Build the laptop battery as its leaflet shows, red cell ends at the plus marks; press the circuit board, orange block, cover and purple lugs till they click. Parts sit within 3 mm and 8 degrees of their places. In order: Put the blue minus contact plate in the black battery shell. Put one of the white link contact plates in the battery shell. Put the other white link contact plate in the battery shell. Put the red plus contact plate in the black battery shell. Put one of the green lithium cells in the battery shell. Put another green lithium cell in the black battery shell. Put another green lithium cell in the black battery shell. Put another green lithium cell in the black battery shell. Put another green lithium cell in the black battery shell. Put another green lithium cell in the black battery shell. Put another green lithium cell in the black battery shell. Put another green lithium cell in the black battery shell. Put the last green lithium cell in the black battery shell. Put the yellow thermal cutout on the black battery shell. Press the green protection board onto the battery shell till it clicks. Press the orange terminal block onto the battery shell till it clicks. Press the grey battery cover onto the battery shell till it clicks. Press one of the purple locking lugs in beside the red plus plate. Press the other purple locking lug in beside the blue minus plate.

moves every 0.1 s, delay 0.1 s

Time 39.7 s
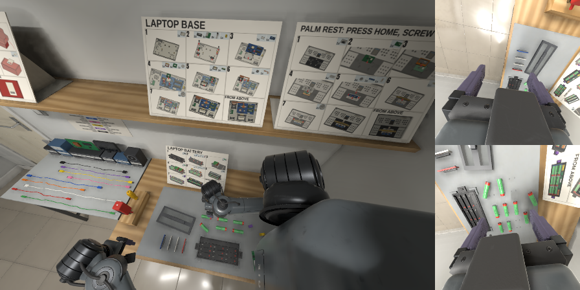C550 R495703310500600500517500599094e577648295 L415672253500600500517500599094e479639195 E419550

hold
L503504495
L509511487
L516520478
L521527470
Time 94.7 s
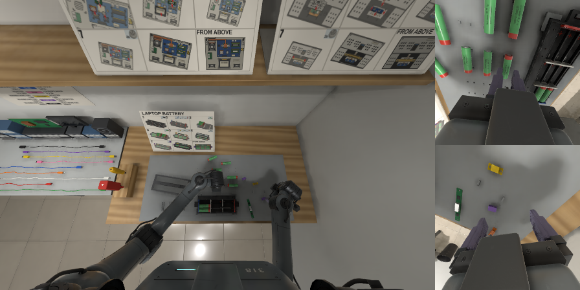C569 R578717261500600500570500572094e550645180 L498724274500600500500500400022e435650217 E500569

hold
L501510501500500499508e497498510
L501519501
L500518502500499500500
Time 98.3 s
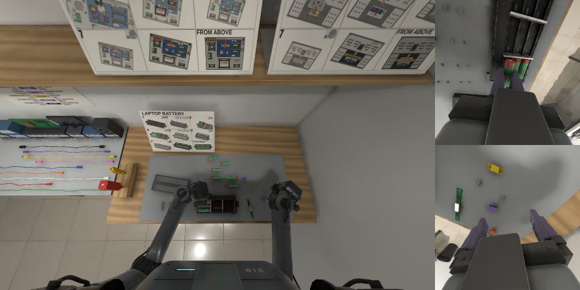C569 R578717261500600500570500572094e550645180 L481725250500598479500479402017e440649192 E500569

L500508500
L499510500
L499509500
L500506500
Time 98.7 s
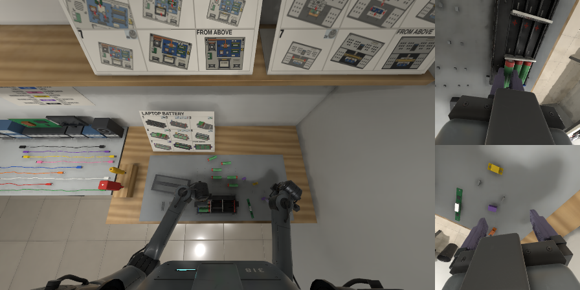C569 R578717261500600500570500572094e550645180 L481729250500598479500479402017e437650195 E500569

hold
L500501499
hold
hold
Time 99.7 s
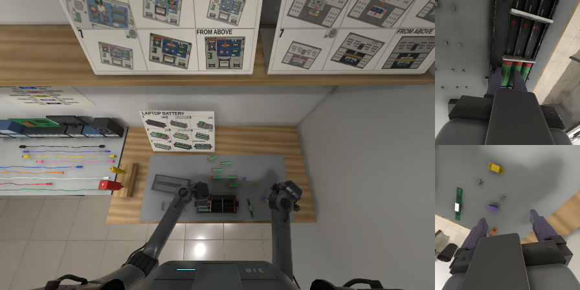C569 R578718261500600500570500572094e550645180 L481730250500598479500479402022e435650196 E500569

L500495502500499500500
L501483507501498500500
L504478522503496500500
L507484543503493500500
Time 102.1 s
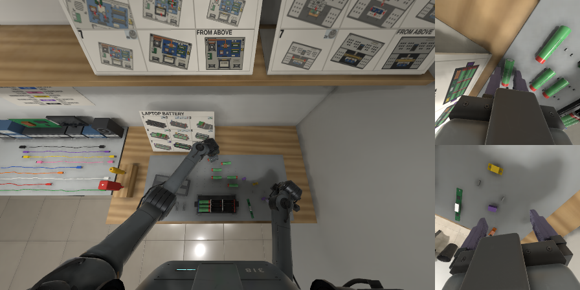C569 R578717261500600500570500572094e550645180 L491732317500600500540500408030e448638250 E500569

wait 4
L500500500500500500470
hold
hold
hold
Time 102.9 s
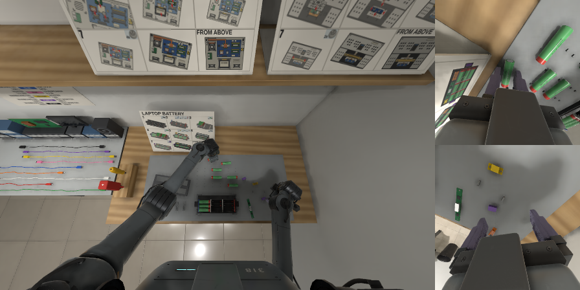C569 R578717261500600500570500572094e550645180 L491732317500600500540500408030e448638250 E500569

hold
hold
L500494499501495500500
L500482496501487500500
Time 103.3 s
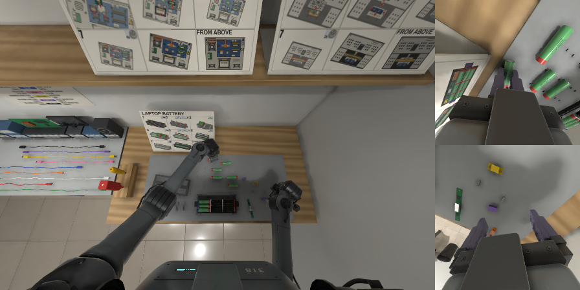C569 R578717261500600500570500572094e550645180 L491732317500600500541500409017e448639249 E500569

L501476484501477501500
L503479467501467502500
L504488454502460502500
L504496448502457503500
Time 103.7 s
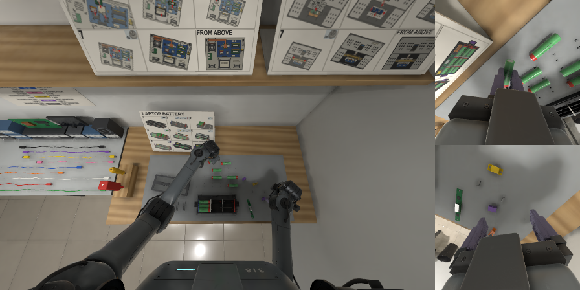C569 R578717262500600500570500572094e550646180 L491723310499600502568502427017e446645236 E500569

L504499448501455503500
L505500449500452503500
L505500448500450503500
L504500447500450503500
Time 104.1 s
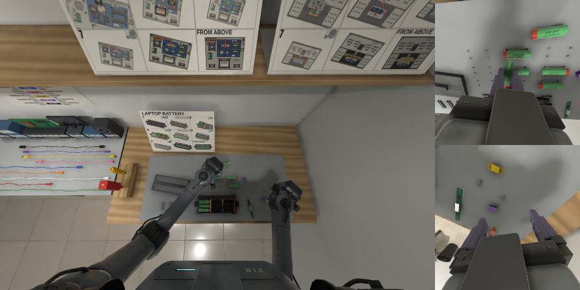C569 R578717261500600500570500572094e550645180 L493722288493600501599507487017e441650218 E500569

L504501447499450503500
L505501448498451503500
L506500449497452503500
L505500449497454503500
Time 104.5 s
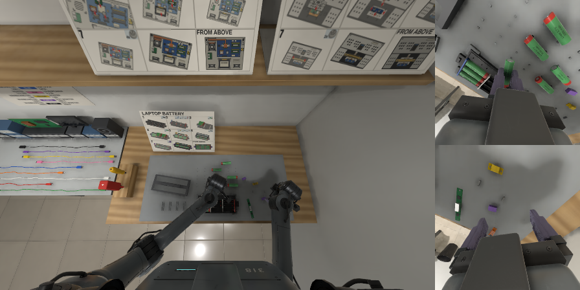C569 R578717261500600500570500572094e550645180 L496722262492599492574511566017e437651204 E500569

L505502452497457502500
L505503459498459501500
L505505470498465501500
L503507483498475501500
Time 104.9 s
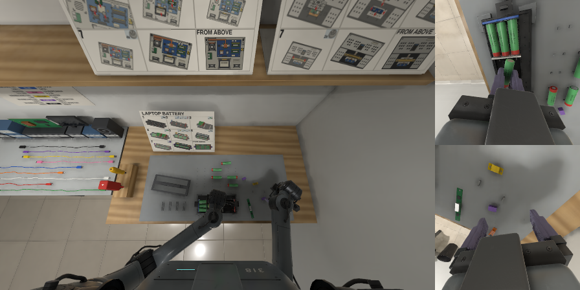C569 R578717261500600500570500572094e550645180 L498723242498599484518516597017e439649193 E500569

L501506493499486501500
L500503498
L499501500500499500500
hold
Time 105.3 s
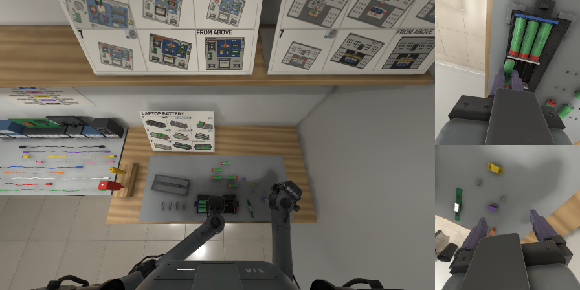C569 R578717261500600500570500572094e550645180 L498725239499598483500517598017e441649190 E500569

hold
hold
hold
L501503501
L501506502
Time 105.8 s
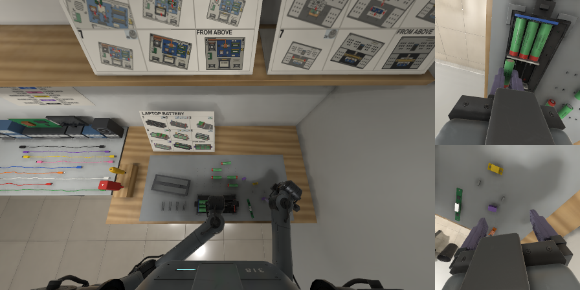C569 R578717261500600500570500572094e550645180 L498725239500598482500518598017e441649190 E500569

L501508502
L500510501
L500509500
L500506499
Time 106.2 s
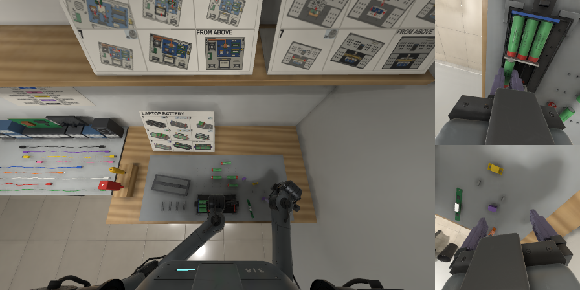C569 R578717261500600500570500572094e550645180 L498729240500598482500518598017e445648188 E500569

L500503499
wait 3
L500500500500500500510
L500500500500500500505
hold
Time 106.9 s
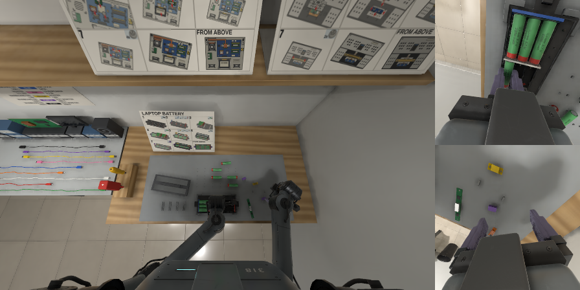C569 R578717261500600500570500572094e550645180 L498731239500598483500517598017e446648188 E500569

hold
hold
hold
L500494502
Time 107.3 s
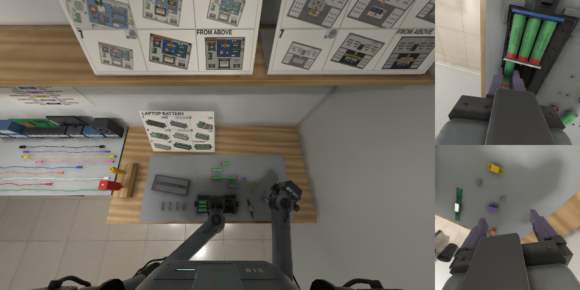C569 R578717261500600500570500572094e550645180 L498731239500598483500517598022e446648188 E500569

L500483506501500500500
L499479519502500500500
L499484537503500500500
L500491552504500500500
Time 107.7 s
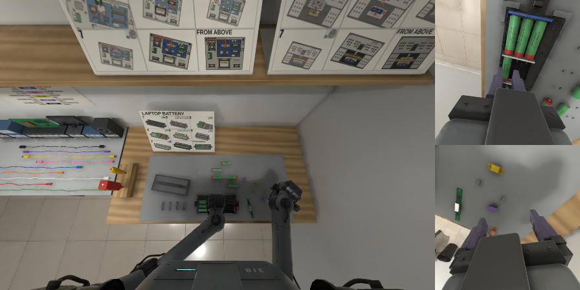C569 R578717261500600500570500572094e550645180 L498725243500599484500516599022e442649192 E500569

L500496558505500500500
L499499557506500500500
L499500553506500500500
L500501546505500500500
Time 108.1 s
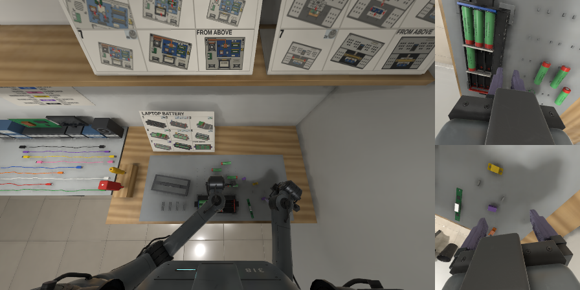C569 R578717261500600500570500572094e550645180 L498722267500600491500509600022e448650204 E500569

L500502538505500500500e510498517
L500503527504500500500
L499505515503500500500
L500504507
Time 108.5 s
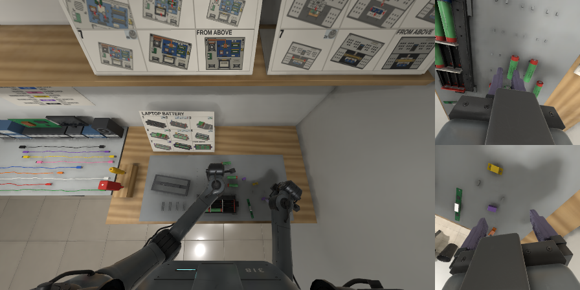C569 R578717261500600500570500572094e550645180 L498723285500600498500502600022e454649213 E500569

hold
hold
hold
L500501500
Le493502499
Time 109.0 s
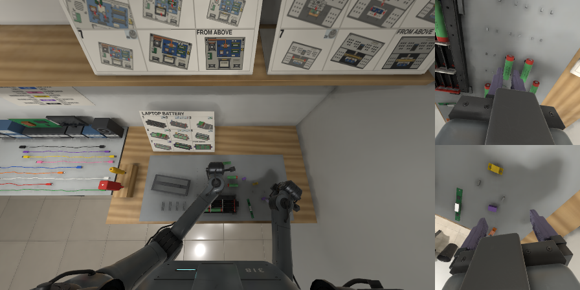C569 R578717261500600500570500572094e550645180 L498724286500600500500500600022e455649213 E500569

hold
Le489502499
L501502501500500499508
L499512501e498500500
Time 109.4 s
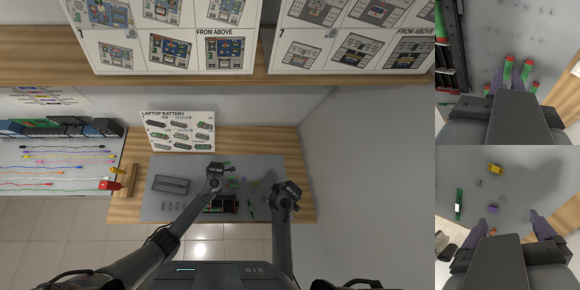C569 R578717261500600500570500572094e550645180 L498724286500600500500500600022e451649213 E500569

L501519500
L500517500
L501511500501500500500
L500505500
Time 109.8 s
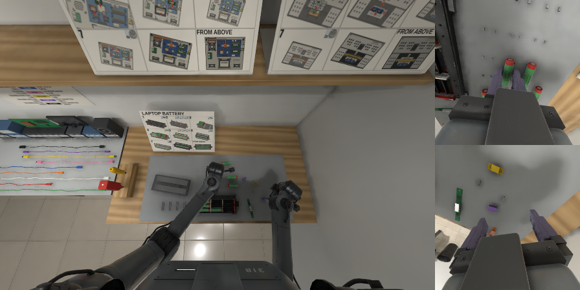C569 R578717261500600500570500572094e550645180 L498731286500600499500501600030e452649214 E500569

hold
L500500500
hold
hold
hold
L500500500500500500470
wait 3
